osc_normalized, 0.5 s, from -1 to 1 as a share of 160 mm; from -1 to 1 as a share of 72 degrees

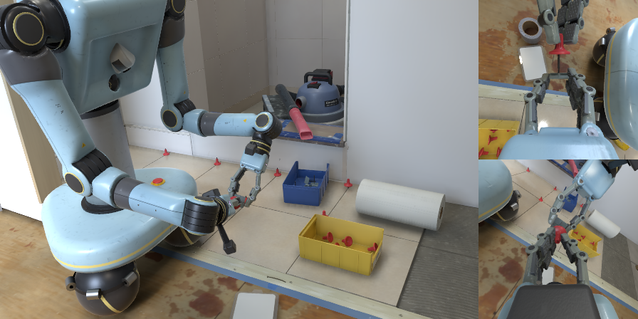R 434 4 332, -24 89 -40, 82 40 41, 10. L 419 64 304, -9 -64 -76, -97 -12 22, 32. Camera 991 -816 888, -49 77 -40, 86 51 -7

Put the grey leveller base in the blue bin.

[0.005, -0.005, 0.006, 0.120, -0.438, 0.199, 0.87, 0.000, 0.000, 0.000, 0.000, 0.000, 0.000, 0.62]
